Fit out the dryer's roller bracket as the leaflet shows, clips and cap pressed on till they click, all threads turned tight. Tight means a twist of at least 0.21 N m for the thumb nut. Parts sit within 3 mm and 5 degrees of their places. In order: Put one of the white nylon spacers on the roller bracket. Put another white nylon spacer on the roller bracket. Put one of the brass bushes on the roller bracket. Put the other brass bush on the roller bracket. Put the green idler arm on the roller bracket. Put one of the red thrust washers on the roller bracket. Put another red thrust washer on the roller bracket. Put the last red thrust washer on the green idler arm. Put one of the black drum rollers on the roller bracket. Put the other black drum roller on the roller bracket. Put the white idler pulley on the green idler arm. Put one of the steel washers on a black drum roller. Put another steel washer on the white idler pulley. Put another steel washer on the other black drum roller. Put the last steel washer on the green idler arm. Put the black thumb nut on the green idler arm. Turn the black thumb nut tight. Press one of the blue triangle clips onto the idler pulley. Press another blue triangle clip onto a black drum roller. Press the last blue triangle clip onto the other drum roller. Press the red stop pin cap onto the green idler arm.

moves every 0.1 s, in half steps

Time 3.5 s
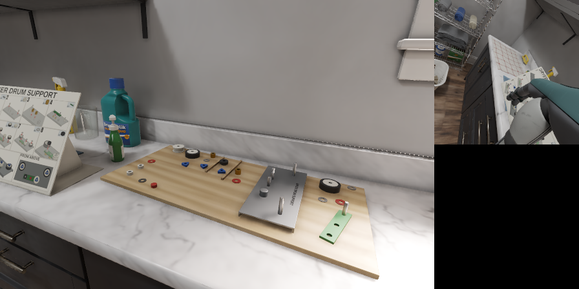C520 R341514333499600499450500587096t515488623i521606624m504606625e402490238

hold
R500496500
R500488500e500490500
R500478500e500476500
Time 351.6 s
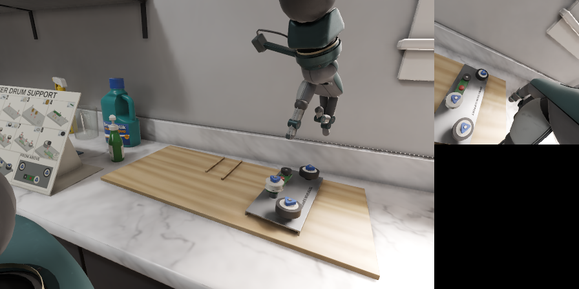C520 R546527359491600497582509557071t515488623i515605624m506543574e464439292

R500530484496494498500
R501532492496496498500
R502524496
R500514497500500500500
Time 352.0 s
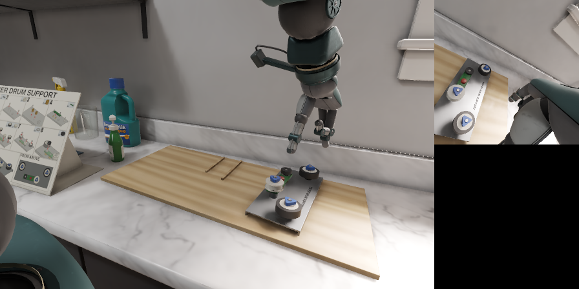C520 R546533357492599494580510559071t515488623i515605624m506543574e465439293

hold
hold
hold
hold
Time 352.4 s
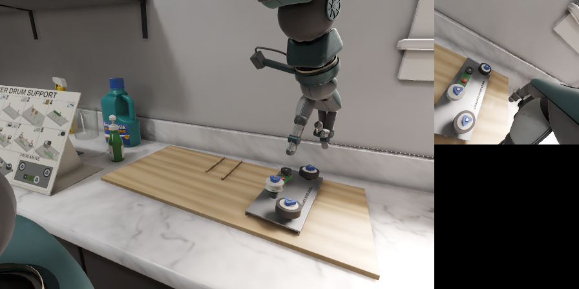C520 R546533357492600494580510559071t515488623i515605624m506543574e465439293

hold
hold
hold
hold
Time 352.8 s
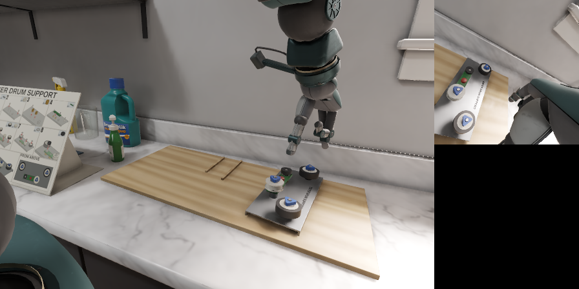C520 R546533357492600494580510559071t515488623i515605624m506543574e465439293

hold
hold
hold
hold
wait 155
done
